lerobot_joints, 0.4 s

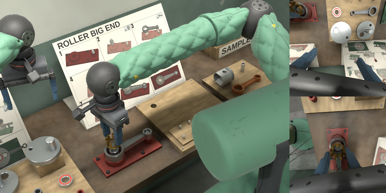R joints 105 10 -85 115 -77 89 -9, 536 244 957, 0 0 -100, 90 44 0, 42. L joints 145 66 -119 120 113 -101 51, 628 431 1083, 2 5 -100, -2 100 5, 110. Torso joints 480. Camera -211 351 1743, 73 -21 -65, -31 -95 -5
{"right_j1.pos": 105.0, "right_j2.pos": 9.6, "right_j3.pos": -84.7, "right_j4.pos": 115.5, "right_j5.pos": -76.7, "right_j6.pos": 88.8, "right_j7.pos": -9.3, "right_grip.pos": 38, "left_j1.pos": 145.1, "left_j2.pos": 65.8, "left_j3.pos": -118.9, "left_j4.pos": 119.7, "left_j5.pos": 112.8, "left_j6.pos": -100.9, "left_j7.pos": 50.6, "left_grip.pos": 100, "t1.pos": 479.6}

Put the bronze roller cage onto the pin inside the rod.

{"right_j1.pos": 104.3, "right_j2.pos": 9.4, "right_j3.pos": -85.5, "right_j4.pos": 115.7, "right_j5.pos": -77.7, "right_j6.pos": 88.2, "right_j7.pos": -9.0, "right_grip.pos": 29, "left_j1.pos": 145.2, "left_j2.pos": 65.9, "left_j3.pos": -118.9, "left_j4.pos": 119.7, "left_j5.pos": 112.8, "left_j6.pos": -101.1, "left_j7.pos": 50.6, "left_grip.pos": 100, "t1.pos": 479.6}
